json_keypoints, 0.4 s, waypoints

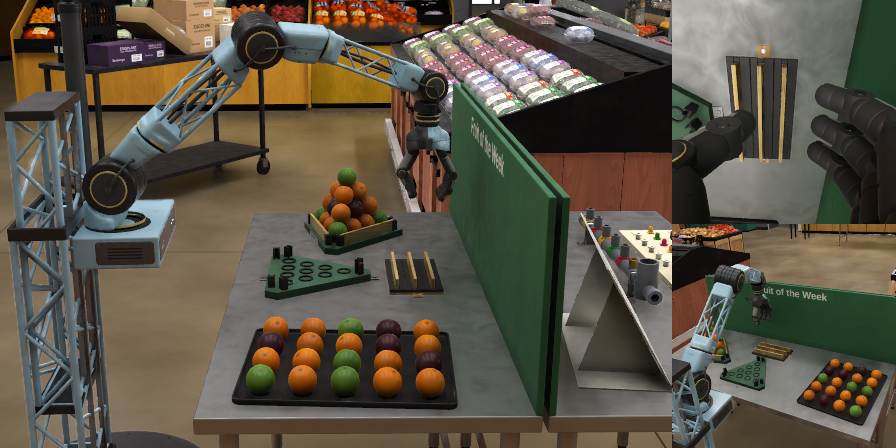R 853 107 214, 1 1 -100, 100 -6 1, 50, tips 0 -38 176, 30 35 178, 0 35 178, -30 35 178. Base. Camera 487 -2325 845, 5 96 -28, 100 -5 -1
{"arm": {"points": [851.7, 105.9, 333.9, 817.7, 108.8, 213.7, 887.7, 104.8, 214.2], "thumb": [0.0, -38.0, 175.7], "index": [30.3, 35.4, 177.8], "middle": [0.0, 35.4, 177.8], "ring": [-30.3, 35.4, 177.8]}, "base": [0.0, 0.0, 0.000]}

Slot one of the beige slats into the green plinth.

{"arm": {"points": [851.9, 92.1, 317.6, 826.7, 94.6, 197.4, 879.3, 91.6, 197.9], "thumb": [0.0, -27.6, 175.7], "index": [30.3, 25.1, 177.8], "middle": [0.0, 25.1, 177.8], "ring": [-30.3, 25.1, 177.8]}}
